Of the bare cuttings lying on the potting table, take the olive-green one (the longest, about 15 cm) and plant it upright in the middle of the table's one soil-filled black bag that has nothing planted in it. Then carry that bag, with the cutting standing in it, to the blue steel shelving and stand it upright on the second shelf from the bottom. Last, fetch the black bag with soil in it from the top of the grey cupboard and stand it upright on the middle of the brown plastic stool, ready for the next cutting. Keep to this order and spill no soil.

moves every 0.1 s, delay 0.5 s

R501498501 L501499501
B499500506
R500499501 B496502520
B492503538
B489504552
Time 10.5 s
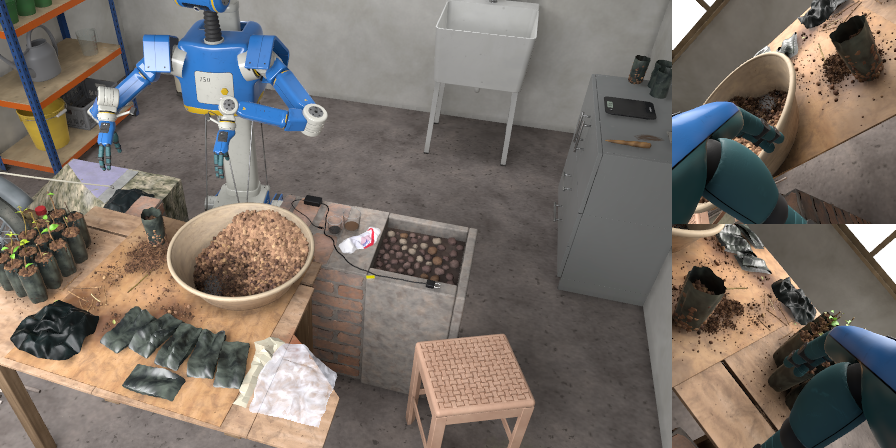C540 R295805710500600500489500401096t515488623i521606624m504606625e262803793 L395814711500600500510500599096t515512623i521394624m504394625e478787751

L503498502 B488504559
B488504557
B490503547
B493502531
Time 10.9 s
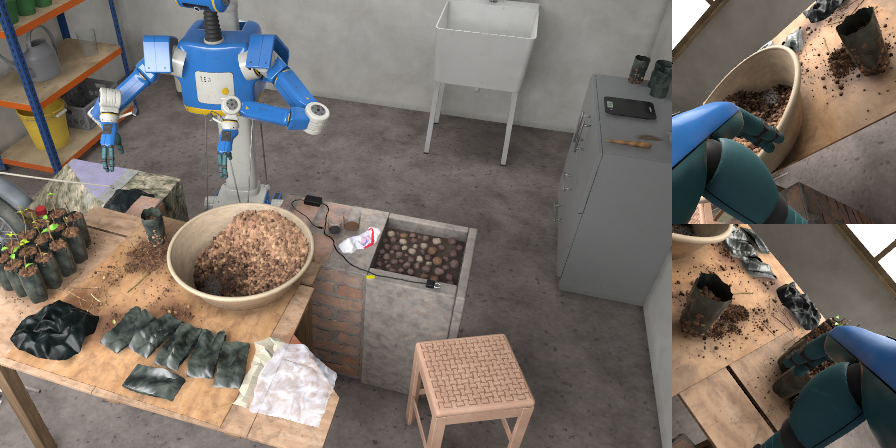C540 R300806707500600500493501400096t515488623i521606624m504606625e263803791 L400814713500600501506499600096t515512623i521394624m504394625e480787754

B499501516
B510503514
B523508527
B536514543
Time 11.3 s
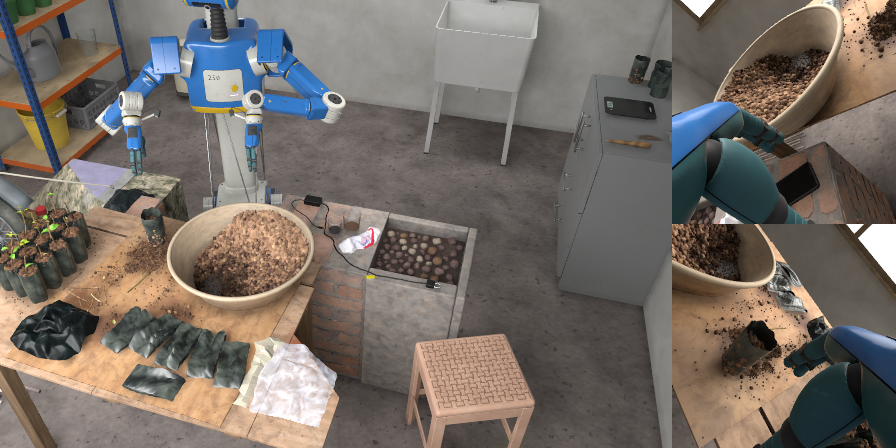C540 R326805702500600500510500400096t515488623i521606624m504606625e274803777 L423814723500600500490500599096t515512623i521394624m504394625e495787777

B546519556
B552522563
B555523567
B552521563
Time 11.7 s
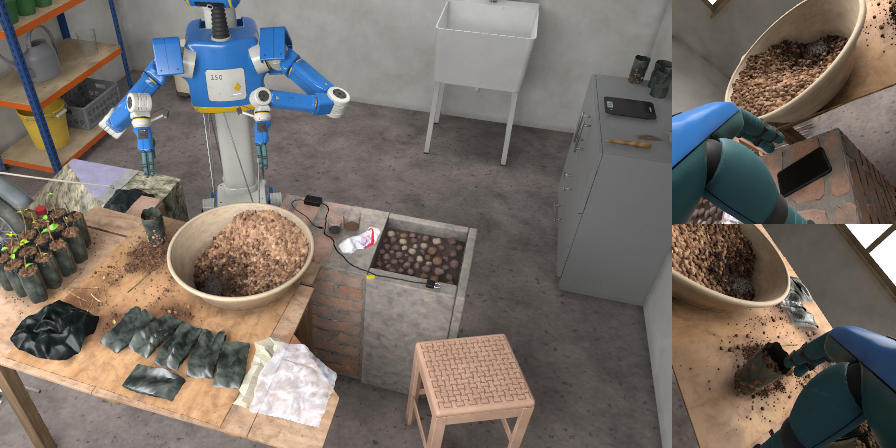C540 R335805697500600500516500401096t515488623i521606624m504606625e280803770 L431813725500600500484500599096t515512623i521394624m504394625e500787785

B544518555
B534513542
B521507526
hold
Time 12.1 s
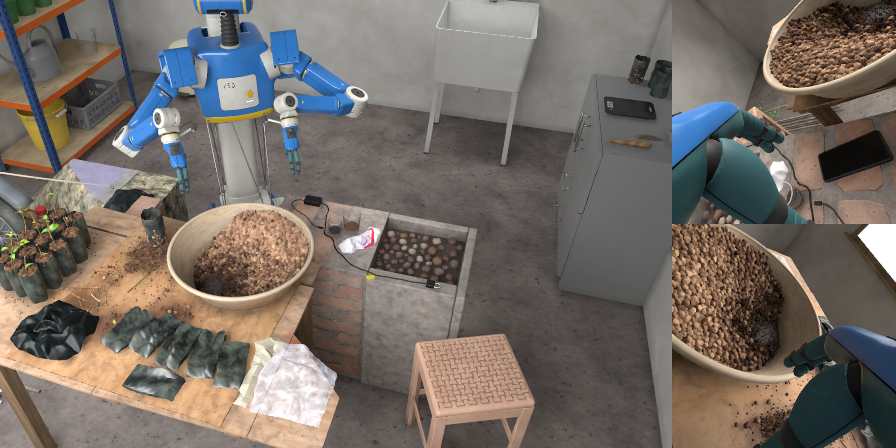C540 R373805672500600501533501406096t515488623i521606624m504606625e304803738 L463814716500600500467500594096t515512623i521394624m504394625e518787788

hold
hold
hold
hold
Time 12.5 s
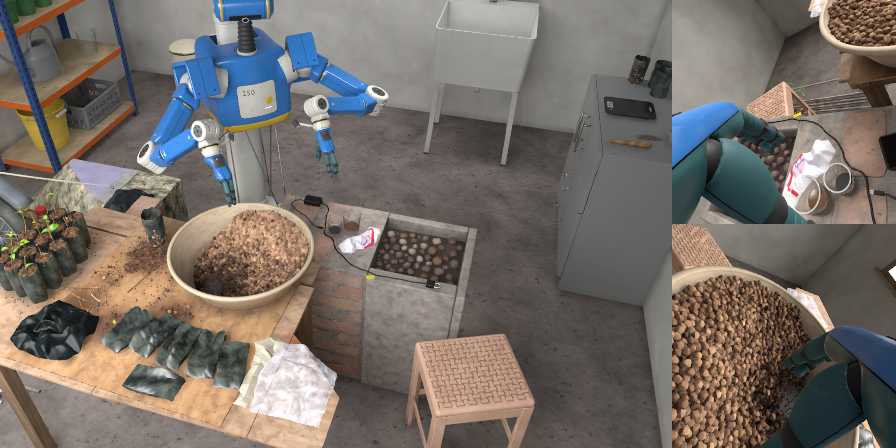C540 R409805657499600500546501411096t515488623i521606624m504606625e333803710 L492815714499600500454499589096t515512623i521394624m504394625e537787793

hold
hold
hold
hold
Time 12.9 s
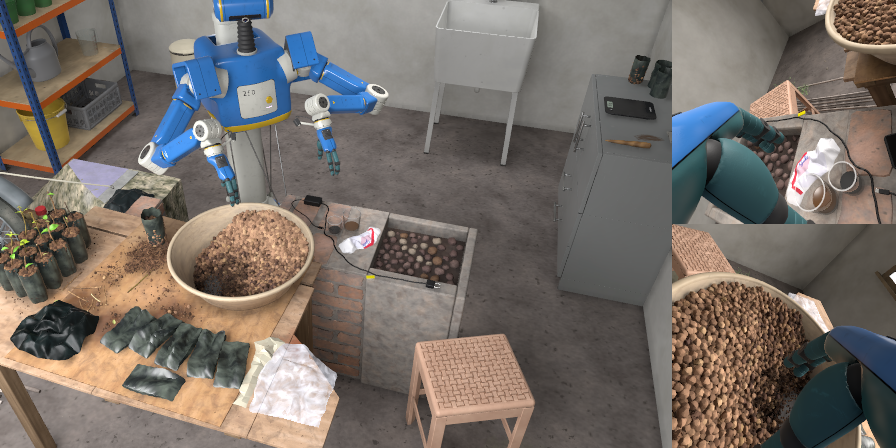C540 R409805657500600500547500412096t515488623i521606624m504606625e335803707 L491814715500600500453500588096t515512623i521394624m504394625e538787793

hold
hold
Ri499500500m500496500
Ri497500500m500476497
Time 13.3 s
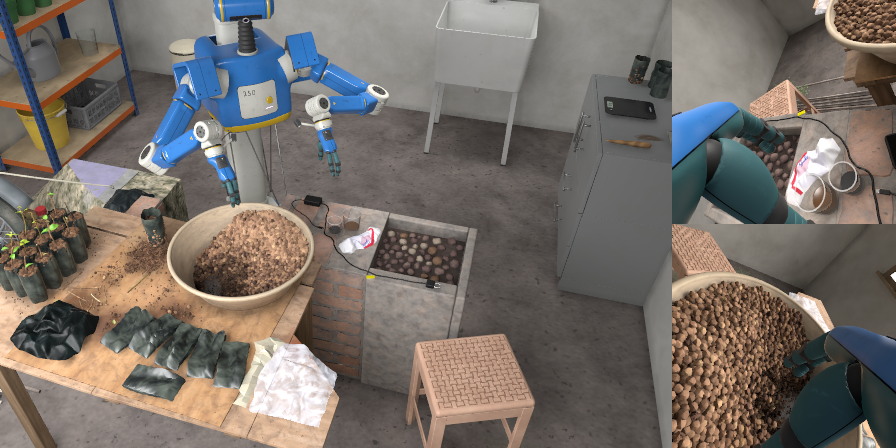C540 R410805657500600500547500412096t515488623i521606624m504606625e335803707 L492814714500600500453500588096t515512623i521394624m504394625e538787793

Ri496500500m501449480
Ri495500500m502445456
Rm502466457
Rm501488474
Rm500497492
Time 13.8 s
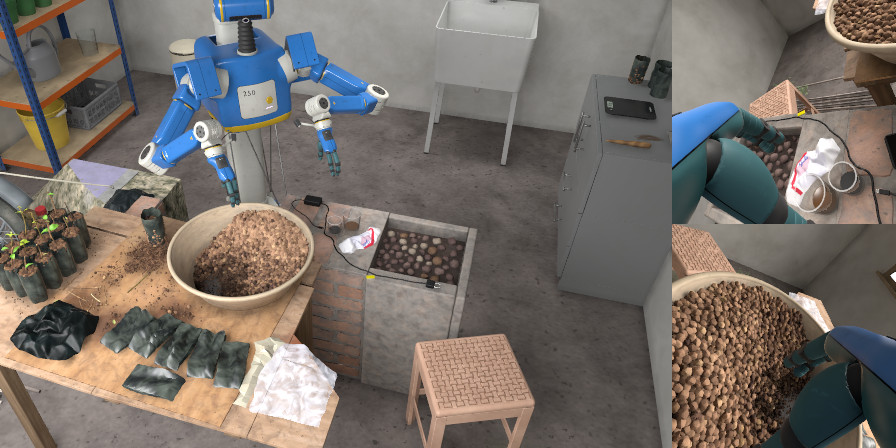C540 R410805657500600500547500412096t515488623i521606624m504605625e335803707 L492814714500600500453500588096t515512623i521394624m504394625e538787793

Rm500499495
hold
hold
R490498495499498501500t500503501i500494501m500500499 L501495504500504500500
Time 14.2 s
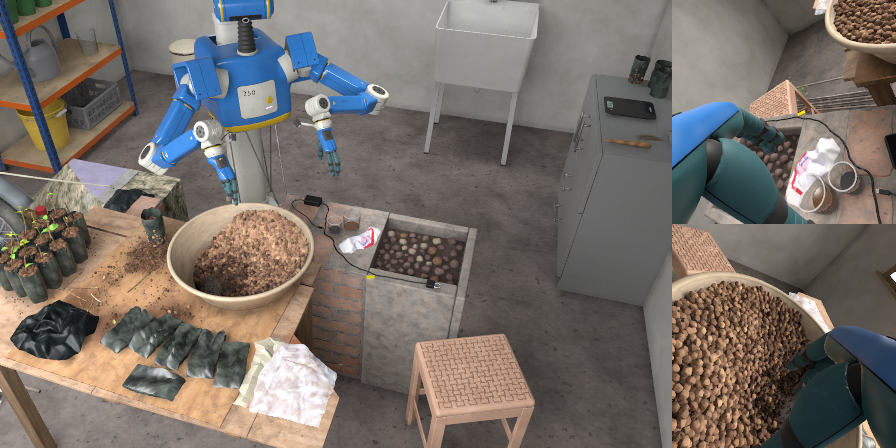C540 R410805657500600500547500412072t515488623i516605624m506546586e335803707 L492814714500600500453500588096t515512623i521394624m504394625e538787793

R480499489498495501500t500512501i500483498 L501491508500509500500
R468499482498491502500i500484497 L502486512500513500500
R460499478497489503500t500511500i500485489 L502483514500517500500
R454499474496489503500t500509496i501487485 L504480516500519500500
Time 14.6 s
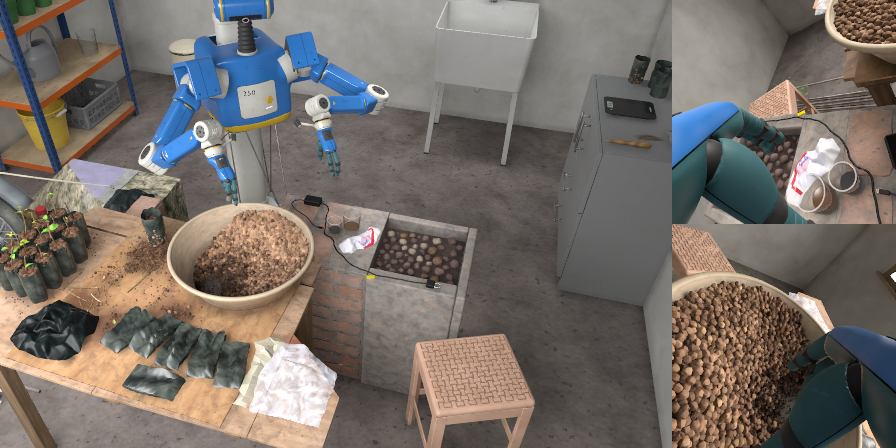C540 R410805657500600500547500412072t515488623i515605624m506543576e335803707 L492814714500600500453500588096t515512623i521394624m504394625e538787793

R453500473496488503500t500511489i501489487 L504480517500520500500
R452501472497488503500t500512483i501491493 L505480517500520500500
R452502473497489503500t500510486i501491499 L504481516500520501500
R454504474496489503500t501511492i501489500 L504481516500520501500
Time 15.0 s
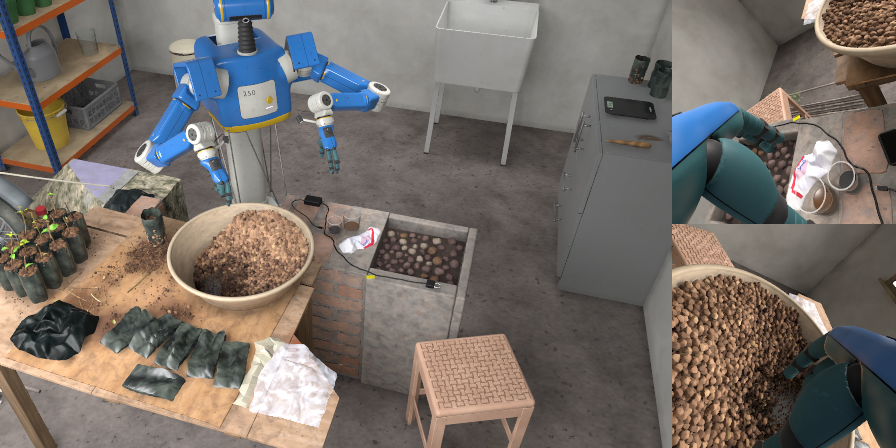C540 R402805652498600498553500415054t515498625i515590623m506543575e330801709 L492811717500600501463499593096t515512623i521394624m504394625e540784797

R455506474496489503500t501511497i500495500 L504480516500520500500
R456507475497490503500t502512499i501495500 L505481517500520500500
R457508475497491503500 L505481516500520500500
R457509475496491504500t500503500i500499500 L505481516500520501500
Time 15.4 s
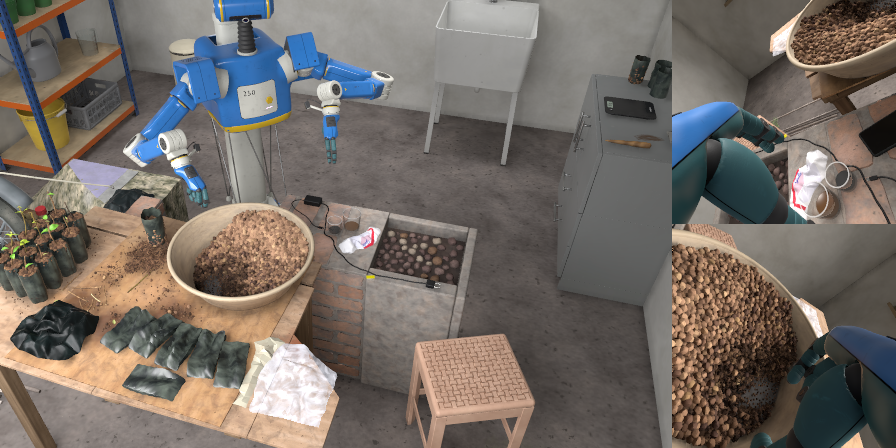C540 R383806640494600493567499426032t516512614i516574607m506543575e320797714 L494804723501600500490500600096t515512623i521394624m504394625e545777809

R458510476497491504500t500499499i501494498m500500498 L504481516500520500500
R460510477497492503500t500499500i500499500m500501500 L504481517500520500500
R462509478497492502500t500502499i500497499m500500499 L504480517500520500500
R470507483497494502500t501510496i501492496m500500498 L505481517501519500500
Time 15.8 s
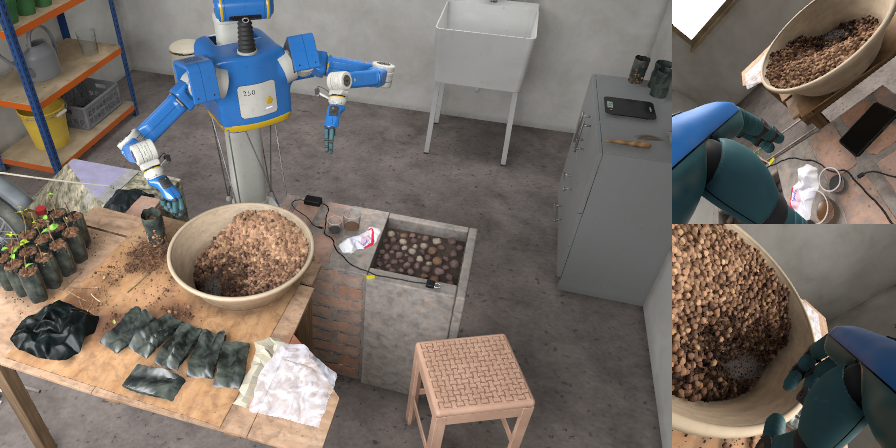C540 R364809629492599488577498437014t517525606i517566608m506543575e316794716 L496796729500600500519500598096t515512623i521394624m504394625e546770819

R479505489498496502500t500502500i500502500m500500501 L505481517501520500500
R490502495 L505482516500519500500
R497499499m500500502 L504484514500517500500
Rt500498501 L503487512500513500500
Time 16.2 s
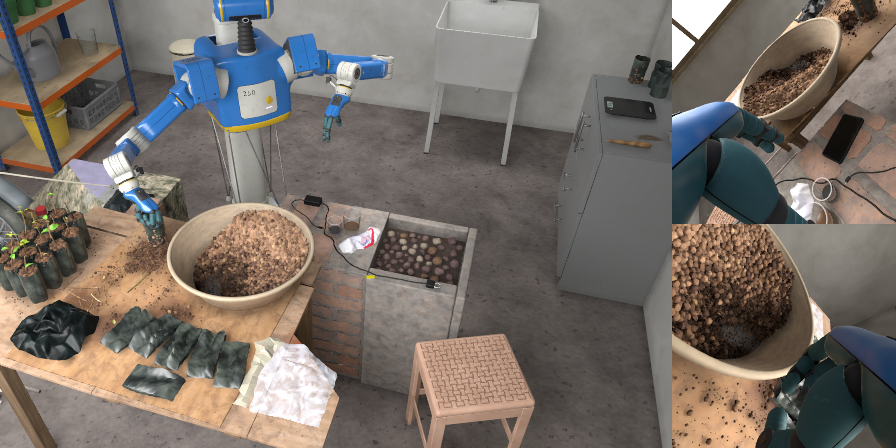C540 R347814618490598483585499447009t517528606i518561607m506543573e316790713 L497788736500600499546500589096t515512623i521394624m504394625e547766826

L502491509501509500500
L501495505501505500500
hold
hold
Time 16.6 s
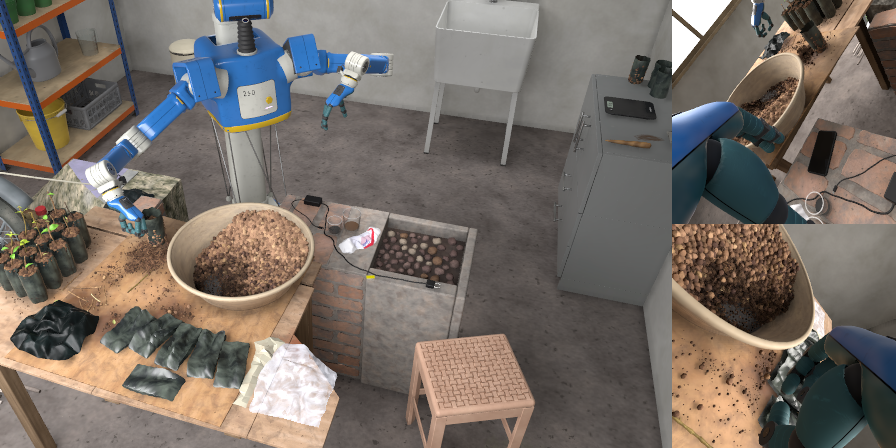C540 R337817612490598480588499453005t518532605i518561607m506544574e318787710 L499781742500600500569500572096t515512623i521394624m504394625e547765827

hold
hold
hold
R501497502 L501498502
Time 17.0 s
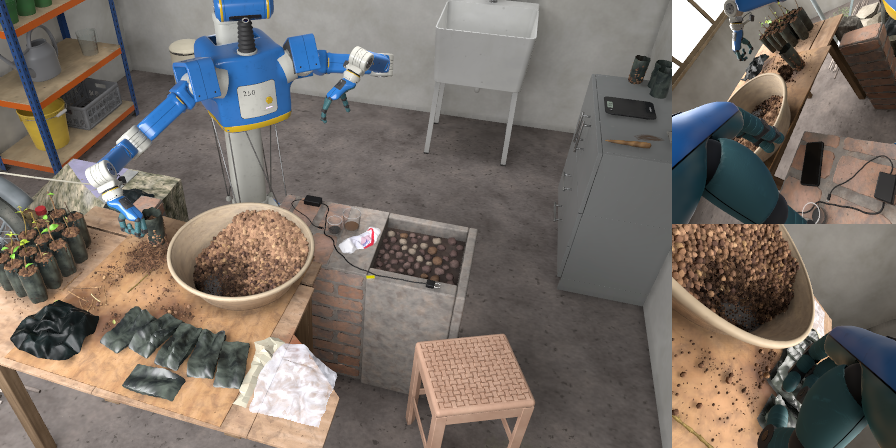C540 R337816612490597480588500453008t518531606i518564607m506543574e318787709 L500777745500600500579500562096t515512623i521394624m504394625e547765826

R501496502
hold
L500499502
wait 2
R500499502 L500500501
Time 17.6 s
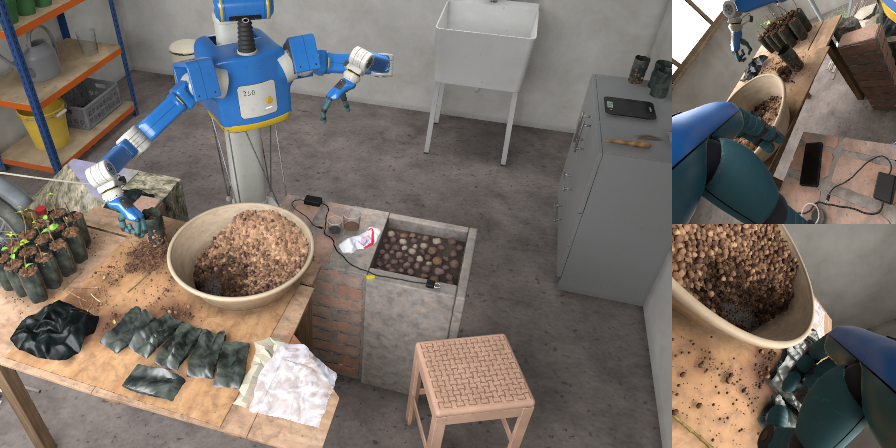C540 R337816612490597480588500453008t518531606i518564607m506543574e318787710 L500777745500600500579500562096t515512623i521394624m504394625e547765826

R500504502e502507499 L500505501e500506500
R500512501e502515498 L500512502e500513500
R500519501e502521498 L500520502e500521500
R500524501e501523499 L501525501e500524501
R500524501e501523500 L501525501e500524501
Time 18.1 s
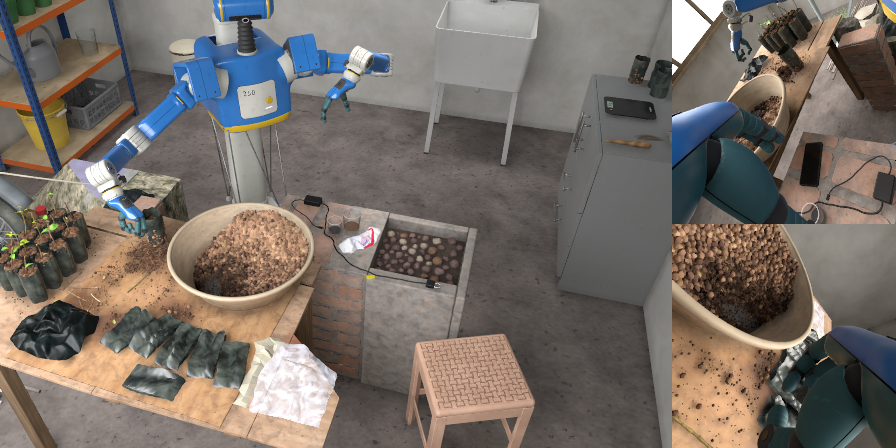C540 R337816612490597480588500453008t518531606i518564607m506543574e318787710 L500777746500600500579500562096t515512623i521394624m504394625e547765826

R500523501e501522499 L500523501e500523500
R500518501e501520499 L500519502e500521499
R501517501e501519499 L500518502e500519500
R501516501e500519499 L500517501e500519500
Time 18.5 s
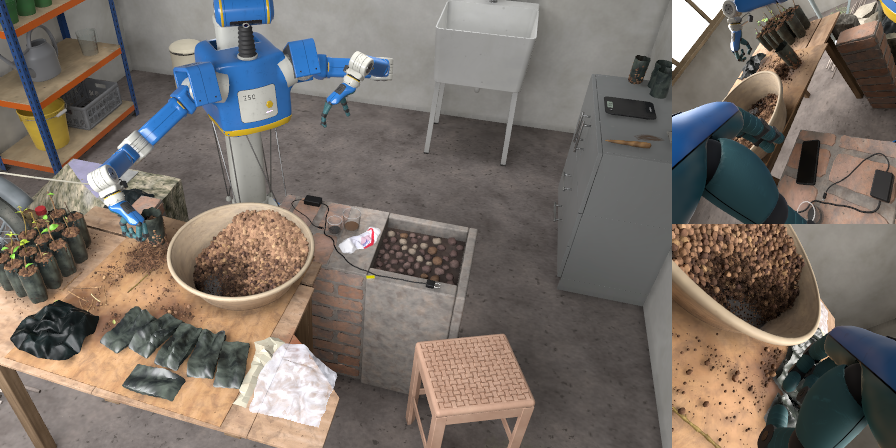C540 R337822613490597480588500453008t518530606i518564607m506543574e318792710 L500784746500600500579500562096t515512623i521394624m504394625e547769827

R500518501e500520499 L500519501e500521499
R500519501e501521499 L500520501e500522499
R500518501e501520499 L500519501e500521499
R500513502e500518498 L500513501e500518498
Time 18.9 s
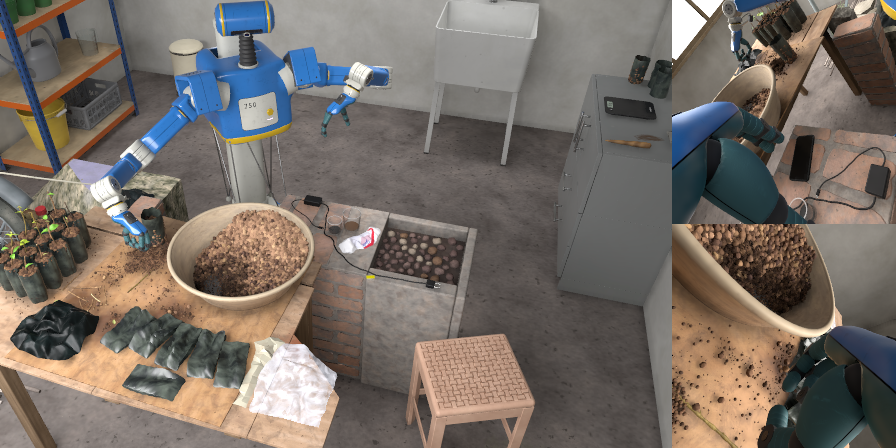C540 R337832613490597480588500453008t518530606i518564607m506543574e319802710 L500793746500600500579500562096t515512623i521394624m504394625e546779827

Re500511498 L500506502e502511498
hold
R500497501
hold
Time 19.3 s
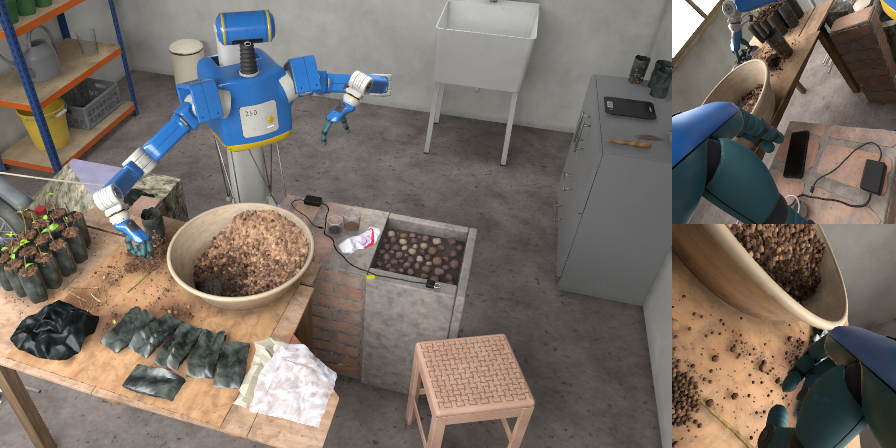C540 R337841612490597480588500453008t518530606i518564607m506543574e319810710 L500802746500600500579500562096t515512623i521394624m504394625e547787827

hold
hold
Re497496500
R501498501500499500500e492488501
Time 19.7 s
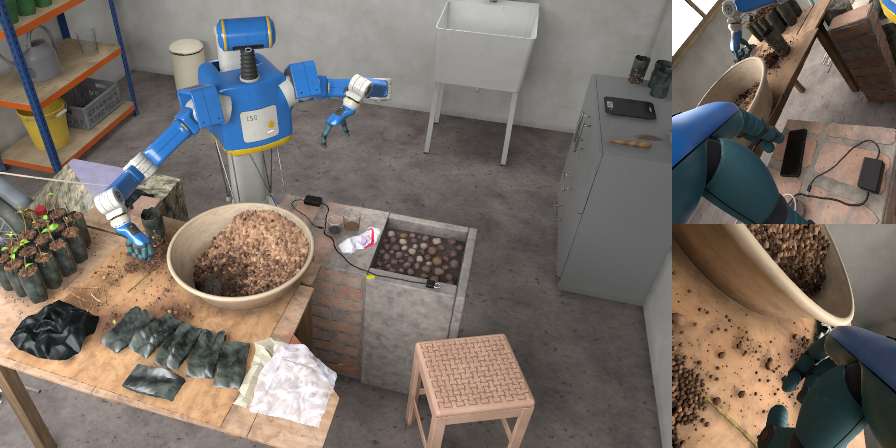C540 R337843613490597480588500453008t518530606i518564607m506543574e318815710 L500804746500600500579500562096t515512623i521394624m504394625e547792827

Re488482503
R500498501e487479504
Re489480503
Re491480502
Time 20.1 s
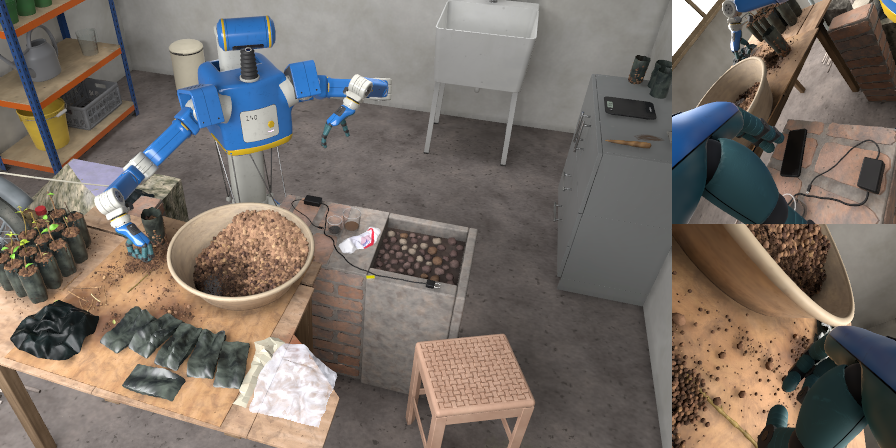C540 R337843613490597480588500453008t518530606i518564607m506543574e318815710 L500804746500600500579500562096t515512623i521394624m504394625e547792827

hold
hold
R500499501
hold
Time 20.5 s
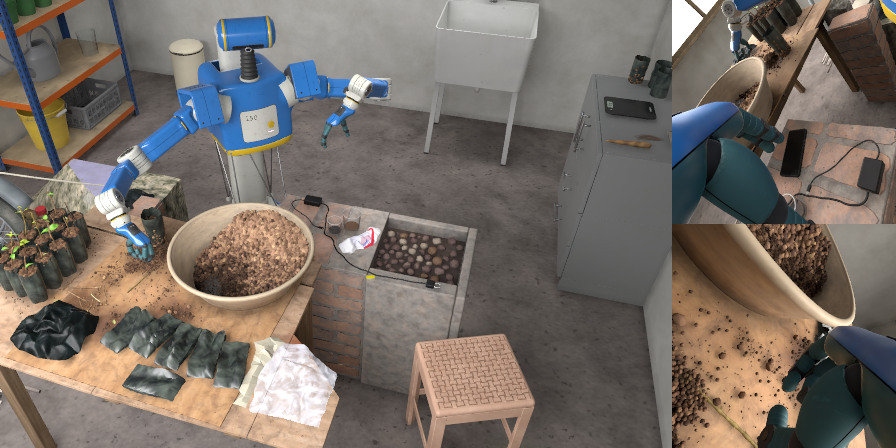C540 R338843613490597480589500453008t518530606i518564607m506543574e314809711 L500804746500600500579500562096t515512623i521394624m504394625e547792827

hold
hold
R500506501
R500515501
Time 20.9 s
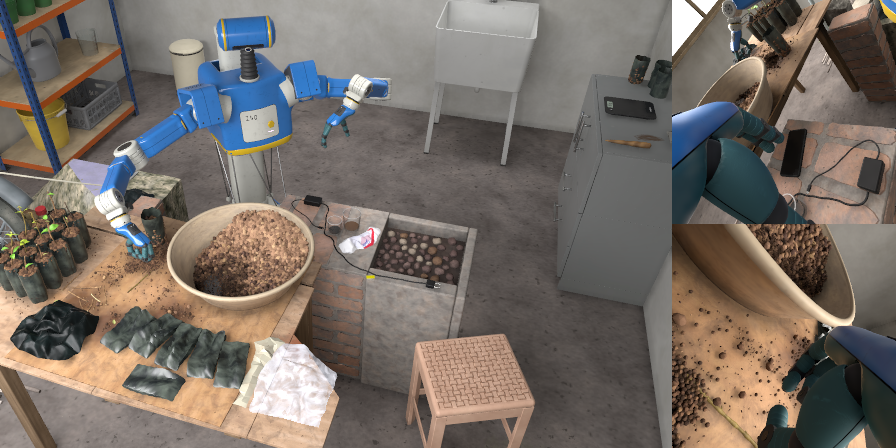C540 R337843613490597480589500453008t518530606i518564607m506543574e312803711 L500804746500600500579500562096t515512623i521394624m504394625e547792827

R500526501500499500500
R499529501
R499529501500499501500
R499524500
R500520501
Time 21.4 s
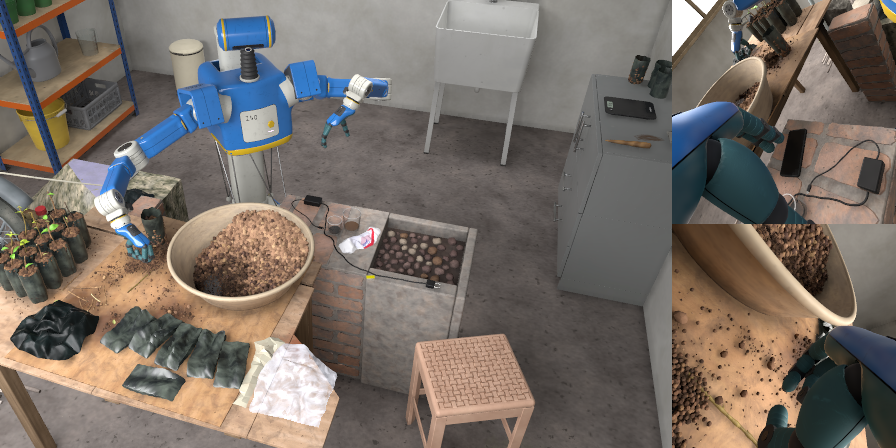C540 R337845613490597480589500453008t518530606i518564607m506543574e312804711 L500804746500600500579500562096t515512623i521394624m504394625e547792827

R500514501
R500507501
R500501501
hold
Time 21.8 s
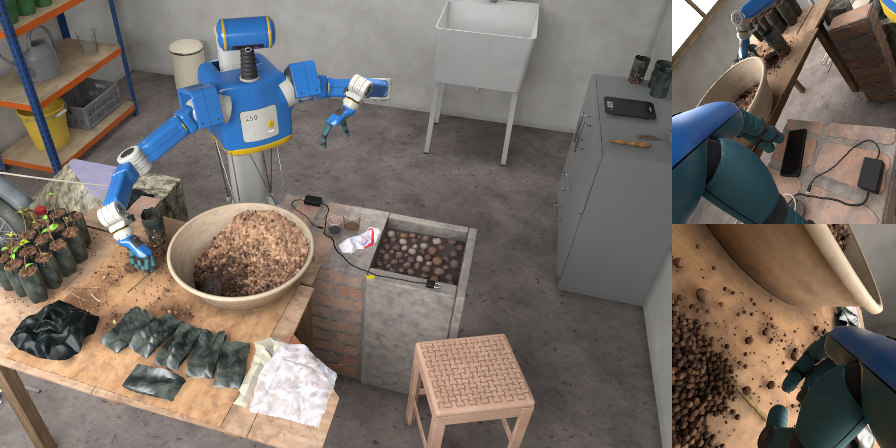C540 R337857612490597480589500455008t518530606i518564607m506543574e314809711 L500804746500600500579500562096t515512623i521394624m504394625e547792827

L501499501
hold
hold
R500500501
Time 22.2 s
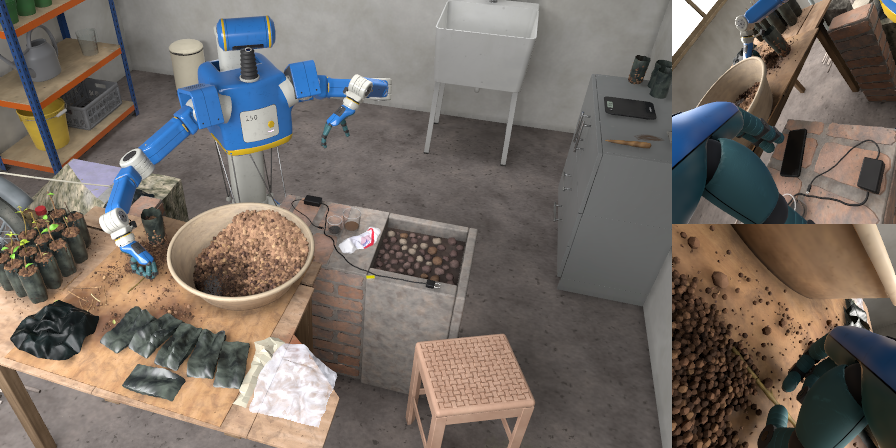C540 R337863612489597480589500455008t518530606i518564607m506543574e315813711 L500805746500600500579500562096t515512623i521394624m504394625e547792827

R500502501
R501503501499499500500
R501503501
R500504501
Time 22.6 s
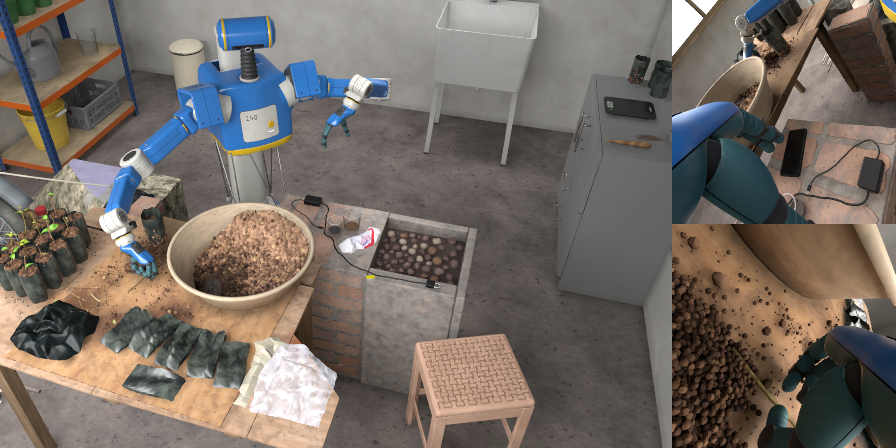C540 R337863612489597480589500455008t518530606i518564607m506543574e315813711 L500805746500600500579500562096t515512623i521394624m504394625e547792827

R500498501i499500501
hold
hold
hold
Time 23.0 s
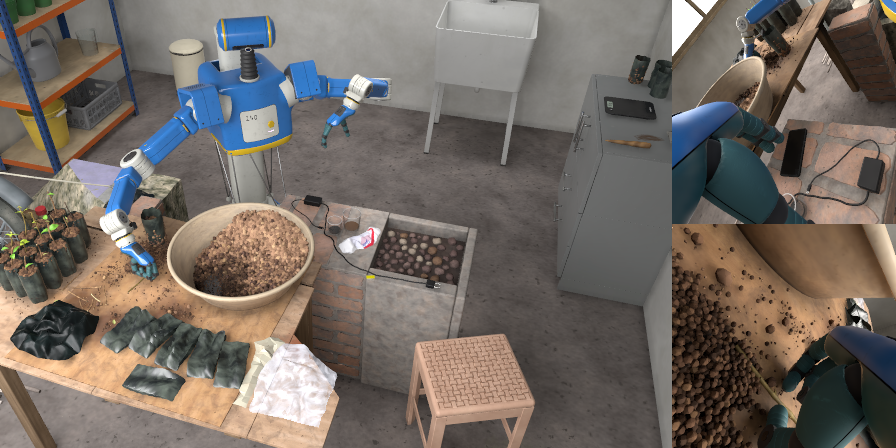C540 R337864612490597479590500455008t518530606i518563607m506543574e315813711 L500805746500600500579500562096t515512623i521394624m504394625e547792827

hold
R500499501
hold
hold
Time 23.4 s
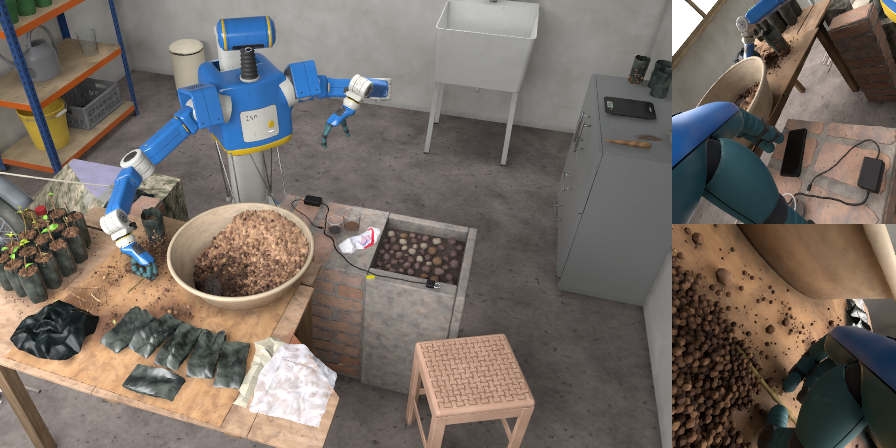C540 R337864612490597479590500456008t518530606i518563607m506543574e316813711 L500805746500600500579500562096t515512623i521394624m504394625e547792827

Rt500503500i500497500
Rt500505500i501495500
hold
Ri501495500
Ri500495500
Rt500501500
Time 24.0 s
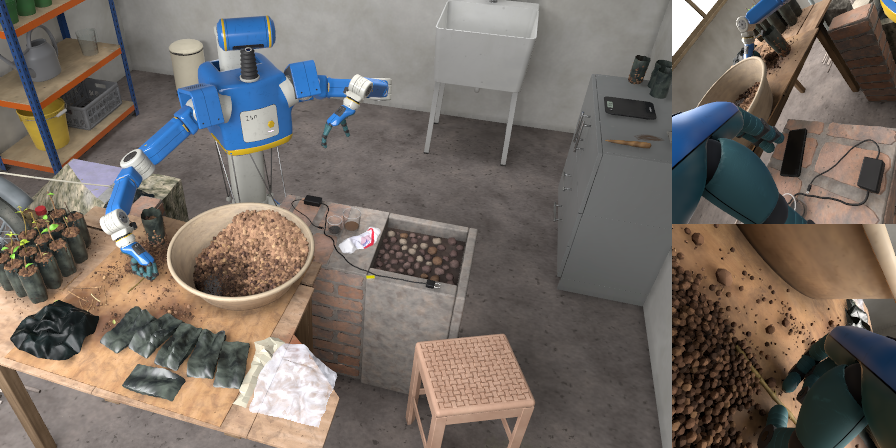C540 R337864612490597479590500456008t518530606i518563608m506543574e315813711 L500805746500600500579500562096t515512623i521394624m504394625e547792827

Rt500497500i500496500
Ri500496500
Ri501496500
Ri501496500
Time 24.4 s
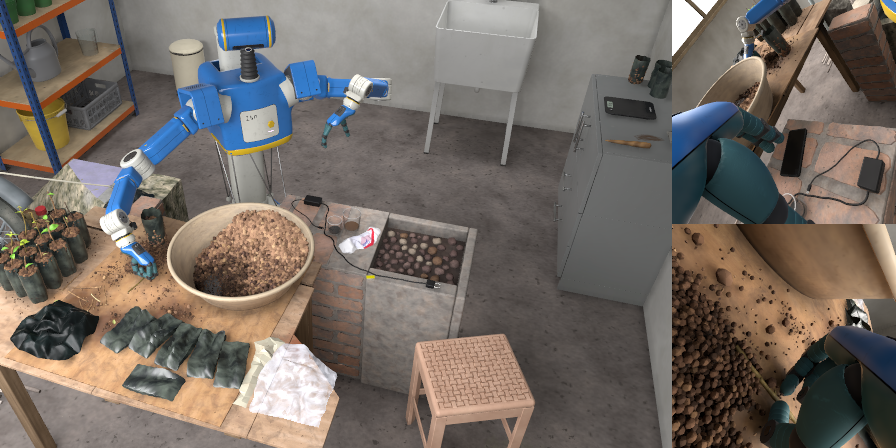C540 R337864612490597479590500456001t518535606i519558607m506543574e315813711 L500805746500600500579500562096t515512623i521394624m504394625e547792827

Ri500496499
Ri500496499
R500500501t500503499i500499499m500500499
Rt501505498i501498498m500500497
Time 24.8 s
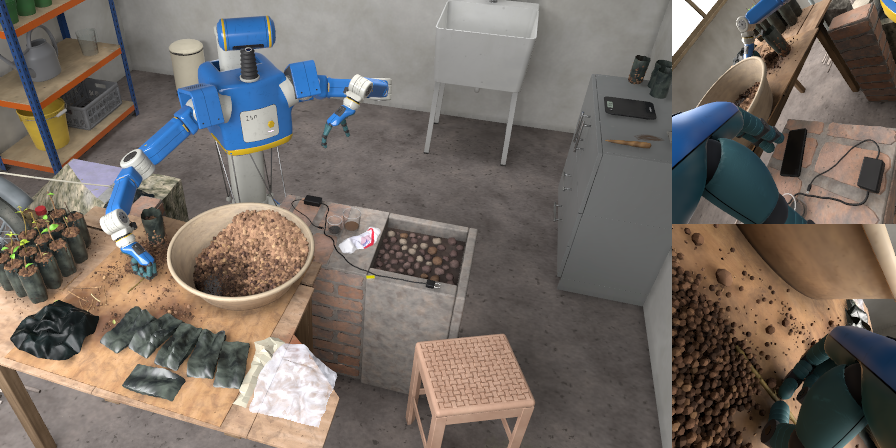C540 R337864612490597479590500456000t518534606i519554608m506543574e315813711 L500805746500600500579500562096t515512623i521394624m504394625e547792827

hold
Rt500505499i500497499m500500497
Ri500496499m500500497
Rt500504498m500500497
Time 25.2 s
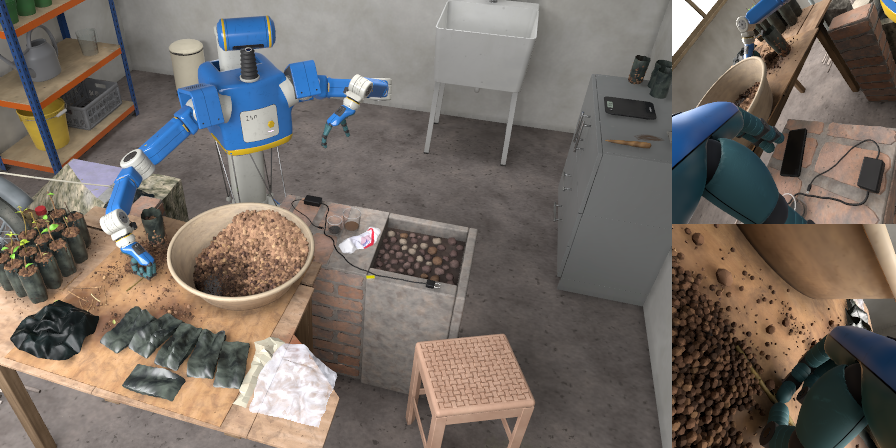C540 R337864612490597479590500456000t517533606i520549607m506543574e315813711 L500805746500600500579500562096t515512623i521394624m504394625e547792827

Rt501505498m500500497
R498499498500500499500
R496499495i501496498m500500497
R495498491
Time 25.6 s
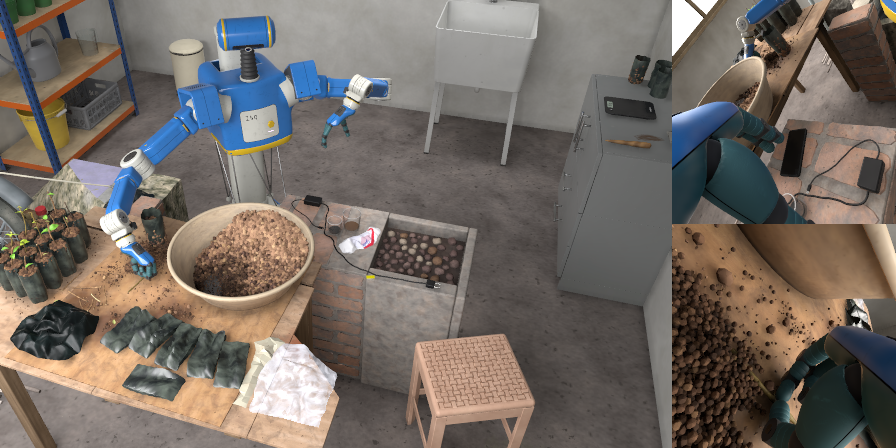C540 R337864612490597479590500455000t518535606i520550606m506543571e315813711 L500805746500600500579500562096t515512623i521394624m504394625e547792827

R494498489501500500500i501495497m500500497
R493498488
R494498488
R494499488t500506497m500501499
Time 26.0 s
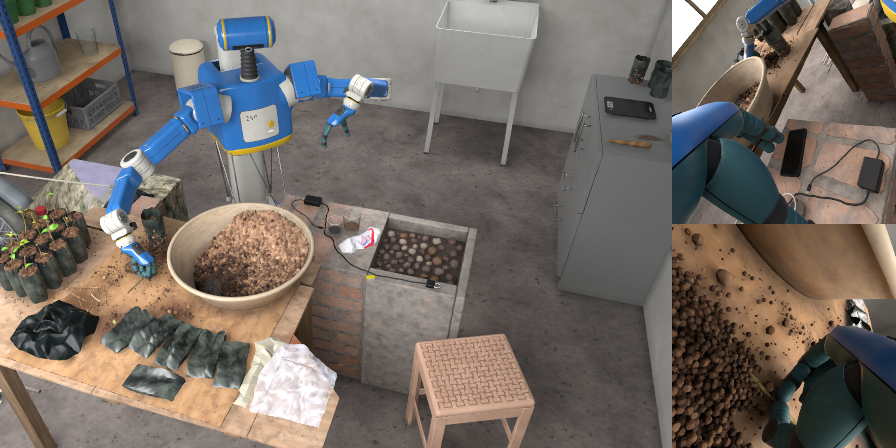C540 R337864612490597479590500455000t517535607i520549607m506543568e316813711 L500805746500600500579500562096t515512623i521394624m504394625e547792827

R494499488
R495498492
Rt501505498i499497498
Rt501504499i499498499m500500502
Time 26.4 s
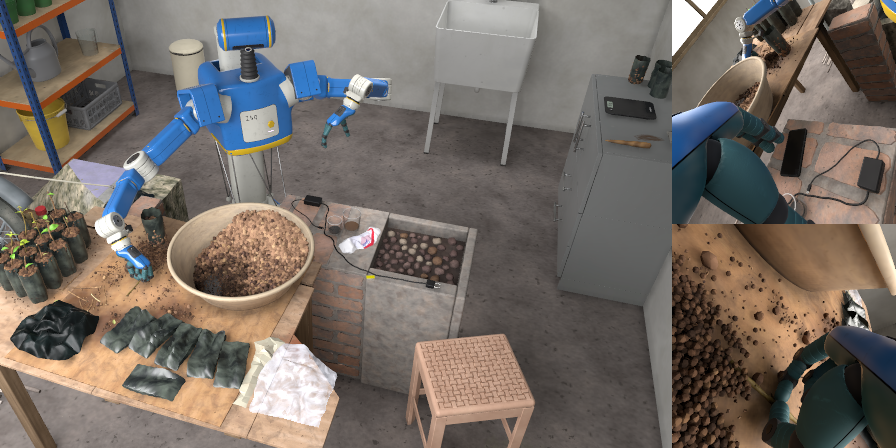C540 R335864608491598481590500456000t517535607i521548607m506543564e321812706 L500805746500600500579500562096t515512623i521394624m504394625e547792827

Rm500500503
R500499501m500500503
Rm500500502
hold
